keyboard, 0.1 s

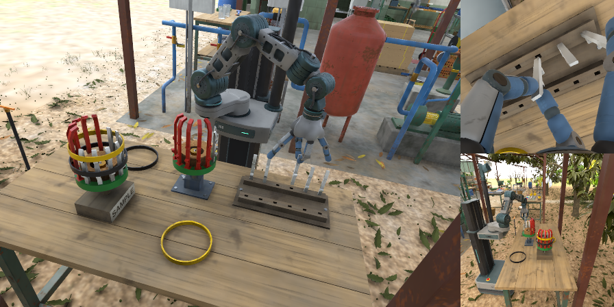R 300 541 814, 0 100 0, 7 0 -100, 3, tips 0 -12 156, 104 0 153, 0 10 157, -105 0 152. Base. Camera 714, 6 56 83, 99 -10 0

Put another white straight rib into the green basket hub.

> a11 r22 w2 q4 x3 index -2 0 1 ring 4 0 1
